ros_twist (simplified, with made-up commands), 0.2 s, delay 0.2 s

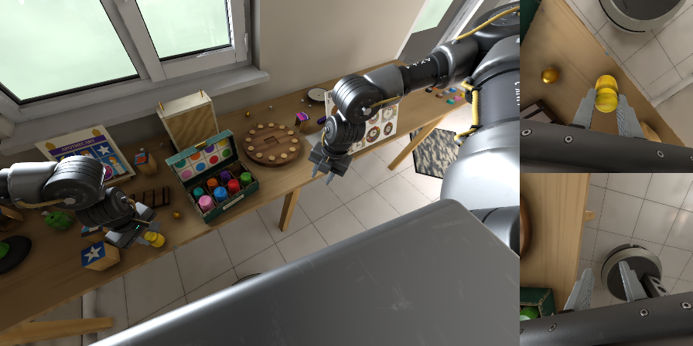R 380 -339 139, 0 0 -100, -83 -56 0, 39. L 406 233 68, 0 -1 -100, -69 72 0, 30. Base. Head -20 54. Camera 119 -25 657, 55 -20 -81, -34 -94 0

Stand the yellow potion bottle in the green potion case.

right_twist: {linear: {x: 0.000, y: 0.000, z: 0.000}, angular: {x: 0.00, y: 0.00, z: 0.00}}
right_gripper: {position: 0.039}
left_twist: {linear: {x: 0.000, y: 0.001, z: 0.042}, angular: {x: 0.00, y: 0.00, z: 0.00}}
left_gripper: {position: 0.000}
cmd_vel: {linear: {x: 0.000, y: 0.000}, angular: {z: 0.00}}
head: {pan: 0.00, tilt: 0.00}
